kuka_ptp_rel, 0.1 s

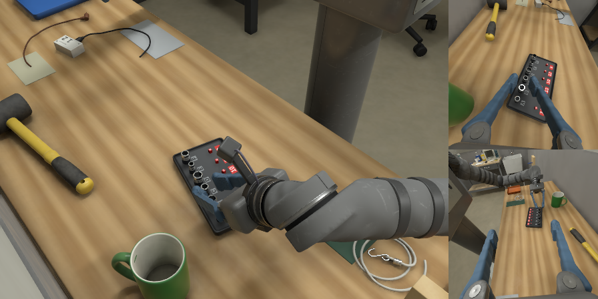R joints 19 48 13 121 -101 115 -77, 392 -236 270, 6 89 -45, 100 -6 1, 124. L joints 40 38 -39 94 -109 91 -87, 528 96 63, -5 -79 -61, -100 6 0, 26. Camera 799 434 634, -45 -50 -74, -72 70 -3

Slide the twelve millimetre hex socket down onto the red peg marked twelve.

L: PTP_REL {A1 -0.33, A2 -0.02, A3 -0.17, A4 -0.27, A5 0.08, A6 -0.36, A7 -0.38}
